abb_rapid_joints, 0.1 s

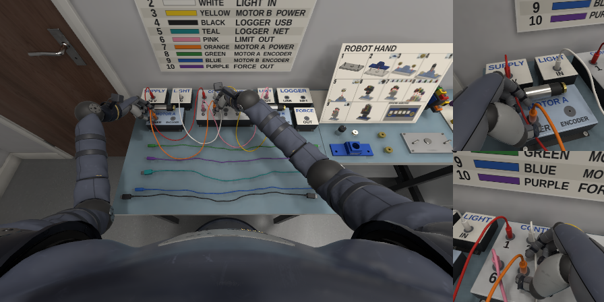R joints 34 8 -45 74 21 -46 59, 628 45 68, 5 57 -82, 100 -9 0, 16, tips 15 26 124, 15 69 125, 6 44 71, -10 41 64, -22 40 58. L joints 15 19 12 81 51 -67 -1, 582 300 66, 4 -58 -82, -100 -9 1, 16, tips 15 -26 125, 15 -71 126, 6 -44 77, -10 -40 66, -22 -40 58. Torso joints 775. Base. Head 0 63. Camera 114 0 666, 45 0 -89, 0 -100 0
T_ROB_R: MoveAbsJ [34.2,8.3,-44.7,74.2,21.2,-46.0,59.3], vmax, fine, tool0;
T_ROB_R: g_MoveTo 16.0;
T_ROB_R: Set_thumb [14.9,25.9,124.1];
T_ROB_R: Set_index [14.9,69.5,125.0];
T_ROB_R: Set_middle [6.3,44.2,71.3];
T_ROB_R: Set_ring [-10.1,41.1,64.3];
T_ROB_R: Set_little [-22.0,39.7,57.9];
T_ROB_L: MoveAbsJ [15.4,18.7,11.8,81.4,51.2,-67.4,-1.1], vmax, fine, tool0;
T_ROB_L: g_MoveTo 15.8;
T_ROB_L: Set_thumb [15.1,-26.5,124.5];
T_ROB_L: Set_index [14.7,-70.8,125.5];
T_ROB_L: Set_middle [6.2,-43.7,77.3];
T_ROB_L: Set_ring [-10.0,-40.0,66.2];
T_ROB_L: Set_little [-21.8,-39.9,57.6];
Set_torso [775.1];
Set_base [0.0,0.0,0.0];
Set_head [0.0,63.1];

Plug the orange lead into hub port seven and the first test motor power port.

T_ROB_R: MoveAbsJ [34.6,10.0,-43.9,78.7,22.1,-50.0,59.5], vmax, fine, tool0;
T_ROB_R: g_MoveTo 15.6;
T_ROB_R: Set_thumb [14.8,26.1,124.1];
T_ROB_R: Set_index [14.7,70.3,125.0];
T_ROB_R: Set_middle [6.2,44.3,72.7];
T_ROB_R: Set_ring [-10.1,41.1,65.0];
T_ROB_R: Set_little [-21.8,39.8,58.2];
T_ROB_L: MoveAbsJ [15.6,19.6,12.2,82.8,51.5,-69.0,0.1], vmax, fine, tool0;
T_ROB_L: g_MoveTo 15.6;
T_ROB_L: Set_thumb [14.9,-26.9,124.5];
T_ROB_L: Set_index [13.7,-68.7,125.5];
T_ROB_L: Set_middle [5.8,-44.3,77.6];
T_ROB_L: Set_ring [-10.3,-40.3,65.6];
T_ROB_L: Set_little [-21.7,-39.9,58.2];
